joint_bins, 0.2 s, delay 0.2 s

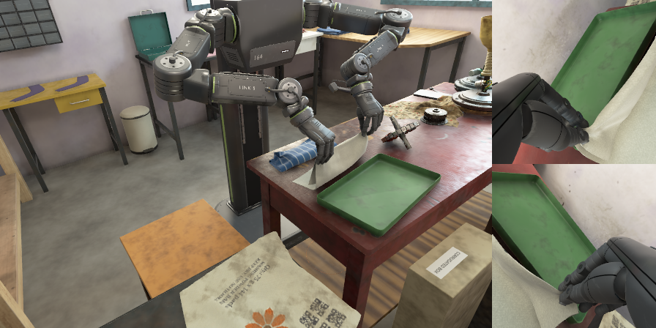R joints 72 50 -93 112 40 -52 55, 523 -132 859, 4 1 -100, 92 39 4, 0, tips 13 35 106, 20 42 106, 4 43 107, -10 38 102, -24 40 91. L joints 79 40 -103 117 34 -64 77, 492 76 859, 4 1 -100, -96 29 -3, 0, tips 12 -32 105, 18 -42 105, 3 -41 105, -10 -38 102, -23 -39 92. Torso joints 704. Base. Camera 1058 -677 1305, -74 42 -52, 53 84 -7

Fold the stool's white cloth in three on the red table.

107 136 129 140 86 129 148 1 128 128 128 128 128 128 128 128 128 128 128 128 128 128 128 117 124 119 136 99 113 141 0 128 128 128 128 128 128 128 128 128 128 128 128 128 128 128 128 128 128 128
